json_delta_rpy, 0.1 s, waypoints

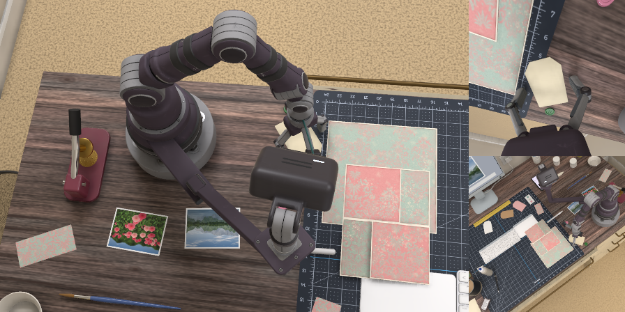R 187 -164 12, 3 -2 -100, -98 19 -3, 76. Camera -83 -444 1035, 14 31 -94, 78 -62 -9

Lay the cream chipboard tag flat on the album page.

{"arm": {"position": {"x": 0.0, "y": 0.0, "z": -0.5}, "grip": 0.61}}
